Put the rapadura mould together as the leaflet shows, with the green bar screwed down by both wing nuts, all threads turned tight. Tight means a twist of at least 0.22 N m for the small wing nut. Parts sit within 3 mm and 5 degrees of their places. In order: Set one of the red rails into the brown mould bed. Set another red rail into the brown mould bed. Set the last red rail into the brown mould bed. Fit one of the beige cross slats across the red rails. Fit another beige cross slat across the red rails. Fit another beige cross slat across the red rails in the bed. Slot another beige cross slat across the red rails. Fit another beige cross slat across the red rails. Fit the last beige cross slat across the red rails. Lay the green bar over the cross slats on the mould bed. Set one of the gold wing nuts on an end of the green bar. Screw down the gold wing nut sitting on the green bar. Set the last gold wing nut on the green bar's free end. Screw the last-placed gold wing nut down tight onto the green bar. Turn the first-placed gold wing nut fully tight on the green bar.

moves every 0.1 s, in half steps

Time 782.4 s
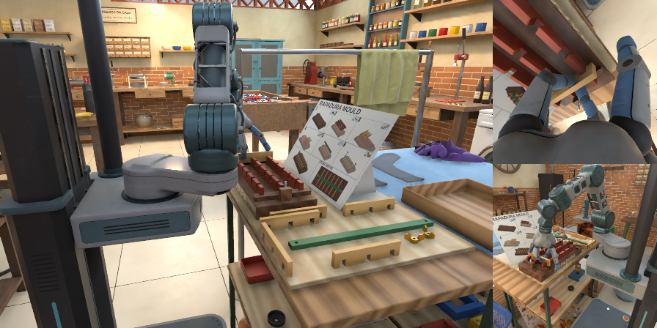C518 R496575511518598505472500596005t500488656i598500656m500512657r403500656e481475446

R500508500
R500512500
R502514499
R500514500
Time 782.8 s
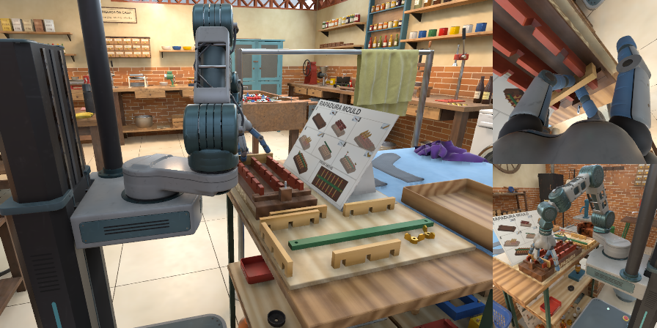C518 R496577511517598505472500596005t500488656i598500656m500512657r403500656e481476447

R500510500
R500506500
hold
hold
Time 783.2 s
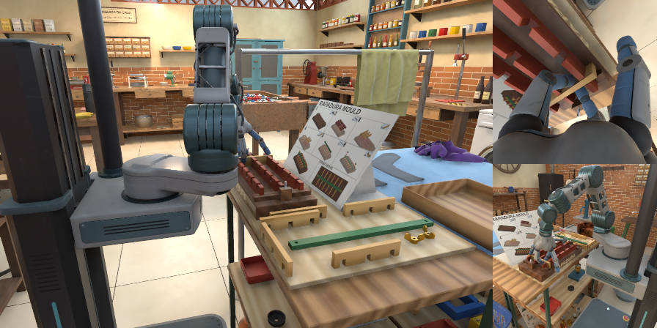C518 R496579511517598505472500596005t500488656i598500656m500512657r403500656e481476448

hold
Rt500507497m500489494
Rt500499500m500499500
Rt500498500m500502500
Rt500496500m500504500
Rt500495500i507500496m500506500r492500496
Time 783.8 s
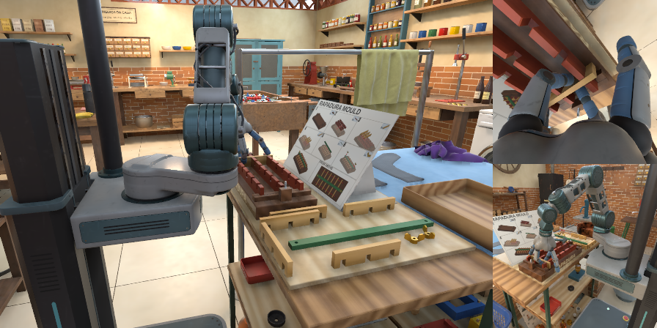C518 R496579511517598505472500596012t500484657i598500656m500515657r403500656e481476448

Rt500495500i515500491m500506500r485500492
Ri516500490r485500491
Ri516500489m500503500r486500490
R499490498i512500491m500503500r487500490
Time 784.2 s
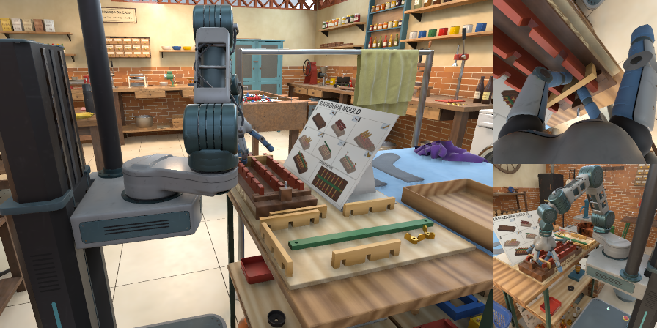C518 R496578511517598505472500596021t500480657i617500644m500520657r385500645e481476448

R496472496t500500501i509500493m500501501
R497458477501508502500r494500495
R503454445502520504500m500499500r497500497
R511462416504532504500r498500498
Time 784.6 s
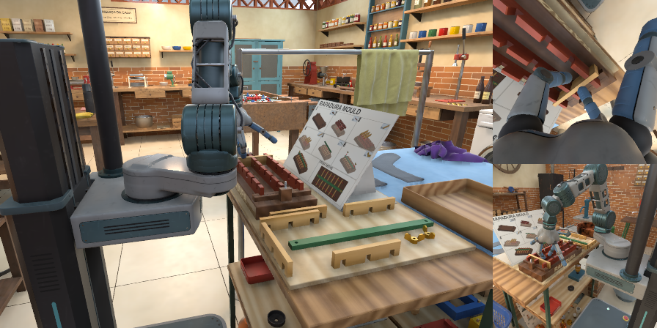C518 R496570504516599505481498598022t500480658i623500639m500520658r377500639e480472440

R516474400505538506500i501500499
R518486394504542507500
R519490392502542508500
R521492391502542508500
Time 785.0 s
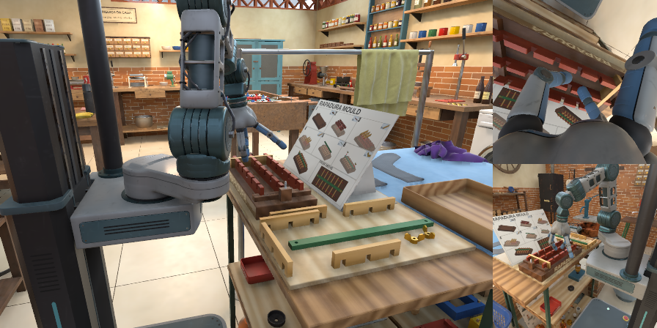C518 R499567481513599504512494599021t500480658i624500639m500520657r376500638e479468419

R521494391504542507500
R521498391504544507500
R521502391501544506500
R522506393499542507500
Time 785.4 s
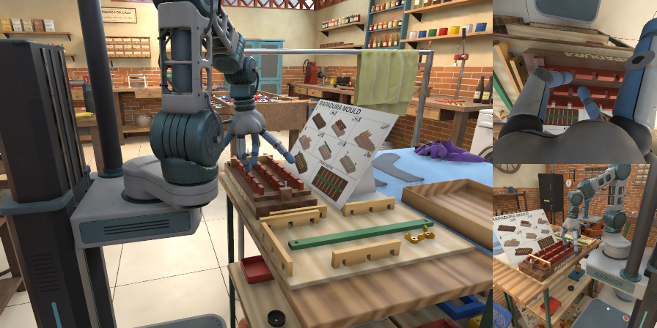C518 R503567458510599503543493590021t500480658i624500638m500520657r376500638e473466400

R520510393501542506500
R519514392501542506500
R519518392501542506500
R521520395501542506500e456500480
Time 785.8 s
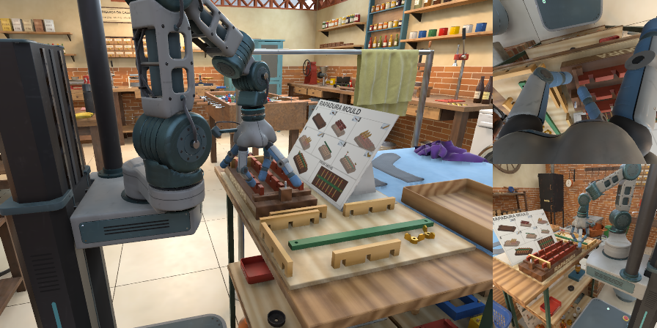C518 R507570435506600503568494573021t500480658i624500638m500520657r376500638e464465389

R519524396498542505500e462502492
R518528394498542505500e476504497
R522530397500540504500e487504497
R520530398499540503500
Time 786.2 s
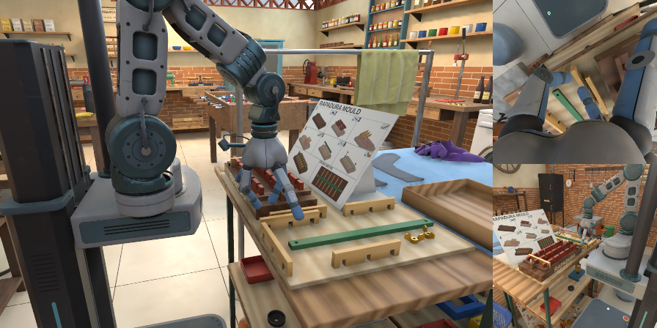C518 R511576412502600502587497549021t500480658i624500638m500520657r376500638e458466388

R517530402497538504500
R515526419497532504500
R512518440498524501500
R505510466498514501500
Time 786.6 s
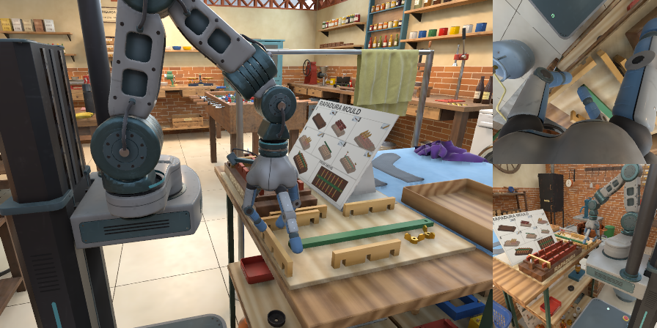C518 R513581397500600501596500529021t500480658i624500638m500520657r376500638e461467386

R503504487
hold
R500500500499500498500
hold
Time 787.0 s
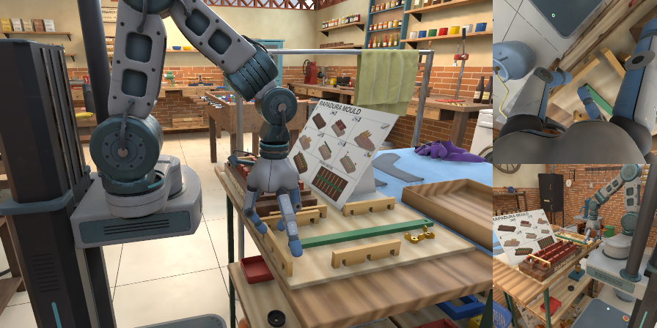C518 R514581396500600500596500528021t500480658i624500638m500520657r376500638e462467386

hold
R500514500
R500528500
R500534500
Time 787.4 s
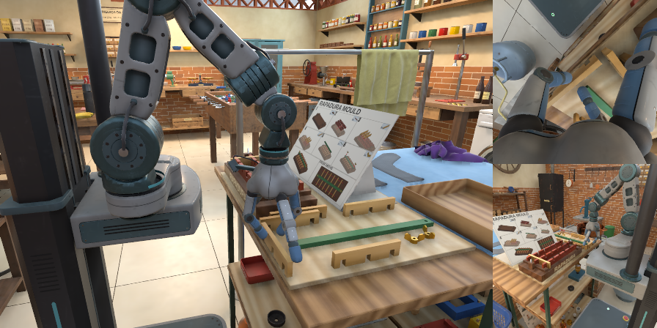C518 R514585396500600500596500528021t500480658i624500638m500520657r376500638e464468386

R500528500t500506500m500495500
R500516500
Rt500506500m500495500
Rt500506500m500495500
